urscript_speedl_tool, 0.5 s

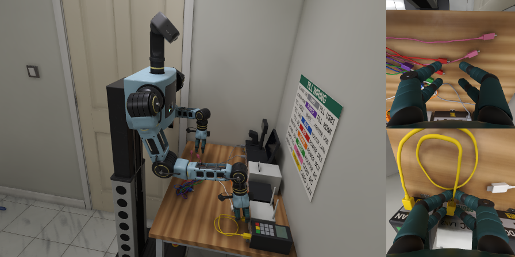R 251 753 763, 17 98 -8, 2 8 100, 0, tips 19 -3 128, 19 12 130, -19 14 130, -19 -15 130. L 86 700 1252, 1 100 0, 16 0 99, 31, tips 18 23 131, 19 -24 131, -19 -23 131, -19 23 131. Base. Camera 798, 2 41 91, 100 -6 0

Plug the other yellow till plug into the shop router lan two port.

speedl(in_tool([-0.006, -0.002, 0.002, 0.00, 0.00, 0.00]), a=5) # right
rq_move(255) # right
set_thumb([0.000, 0.000, 0.000]) # right
set_index([0.000, 0.000, 0.000]) # right
set_middle([0.000, 0.000, 0.000]) # right
set_ring([0.000, 0.000, 0.000]) # right
speedl(in_tool([0.000, 0.000, 0.000, 0.00, 0.00, 0.00]), a=5) # left
rq_move(186) # left
set_thumb([0.000, 0.000, 0.000]) # left
set_index([0.000, 0.000, 0.000]) # left
set_middle([0.000, 0.000, 0.000]) # left
set_ring([0.000, 0.000, 0.000]) # left
set_base([0.000, 0.000, 0.000])
